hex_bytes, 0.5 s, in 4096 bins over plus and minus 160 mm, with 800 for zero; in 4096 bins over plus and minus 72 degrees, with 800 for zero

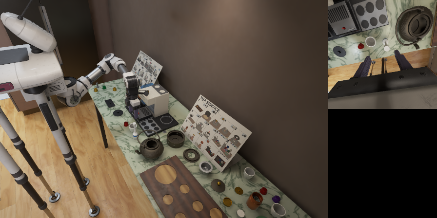R -159 745 892, -1 100 0, 53 0 -85, 67. Base. Camera 964, 3 62 78, 100 -4 0

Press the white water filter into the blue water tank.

7A686493880080080064E800800800
